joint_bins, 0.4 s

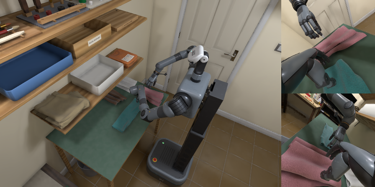R joints 45 84 -76 103 130 -35 -78, 460 -303 105, 2 5 -100, 27 96 5, 50, tips 17 13 124, 27 80 125, 6 80 125, -16 80 121. L joints 38 8 -54 72 55 -60 -38, 507 -111 50, 0 7 -100, -3 100 7, 55, tips 17 -11 124, 27 -82 124, 6 -82 125, -16 -83 121. Torso joints 749. Base. Camera -8 998 1365, 29 -64 -71, -88 -47 7

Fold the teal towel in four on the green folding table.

128 128 128 128 128 128 128 134 128 128 128 128 128 128 128 128 128 128 128 128 129 122 126 113 132 135 118 145 128 128 128 128 128 128 128 128 128 128 128 128 128 128 128 128
